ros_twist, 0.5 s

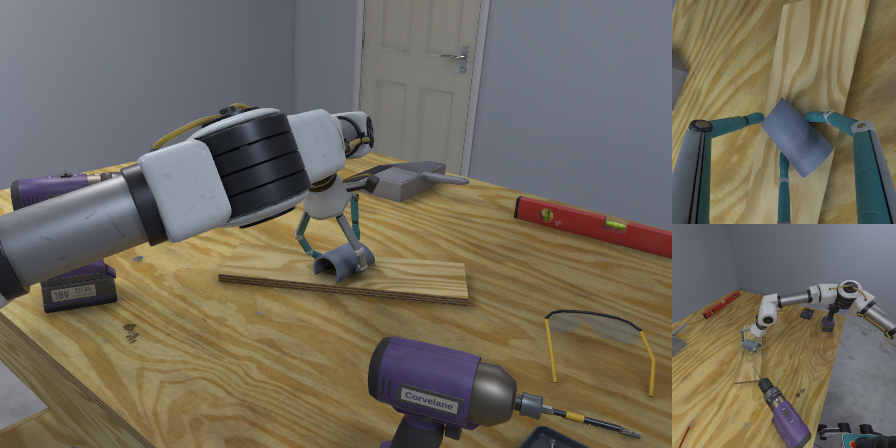R 795 -446 47, 51 -11 -86, -84 17 -52, 73, tips 0 -41 199, 38 22 200, -37 22 200. Base. Camera -202 -729 534, 88 27 -38, 31 -95 4

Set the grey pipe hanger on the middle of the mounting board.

twist: {linear: {x: -0.001, y: 0.000, z: 0.034}, angular: {x: 0.00, y: 0.00, z: 0.00}}
gripper: {position: 0.089}
thumb: {thumb_x: 0.000, thumb_y: -0.013, thumb_z: 0.000}
index: {index_x: 0.007, index_y: 0.004, index_z: 0.000}
middle: {middle_x: -0.008, middle_y: 0.004, middle_z: 0.000}
cmd_vel: {linear: {x: 0.000, y: 0.000}, angular: {z: 0.000}}
